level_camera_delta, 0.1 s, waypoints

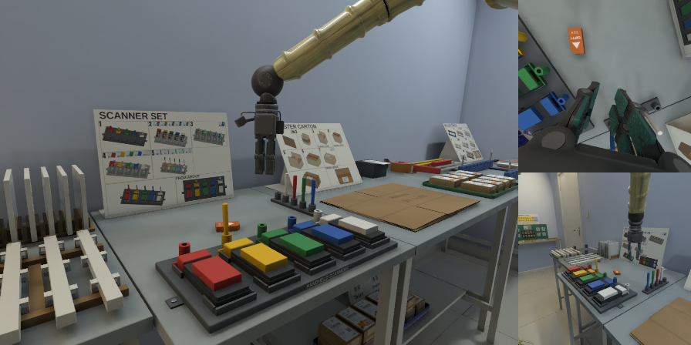R 20 145 844, 0 100 -1, 13 1 99, 29. Base. Camera 297, 0 19 98, 100 -2 0

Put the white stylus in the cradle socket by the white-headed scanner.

R520500550501501500499 B500500500
